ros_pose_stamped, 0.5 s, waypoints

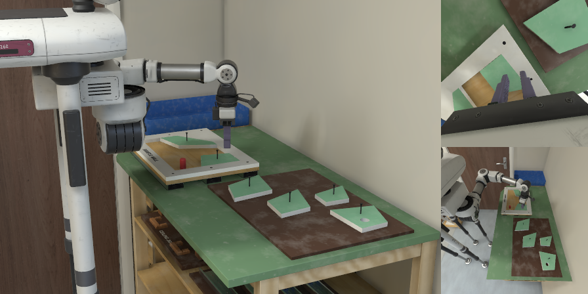R 606 270 113, 0 1 -100, -29 -96 -1, 24. Base. Camera 22 -1574 729, 28 91 -31, 96 -29 -1
pose: {position: {x: 0.6060, y: 0.2701, z: 0.1130}, orientation: {x: -0.989, y: 0.145, z: -0.001, w: 0.006}}
gripper: {position: 0.0244}
base: {forward: 0.0000, left: 0.0000, turn_left: 0.000}

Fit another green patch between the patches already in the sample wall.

pose: {position: {x: 0.6620, y: 0.0840, z: 0.1144}, orientation: {x: -0.993, y: 0.119, z: -0.002, w: 0.005}}
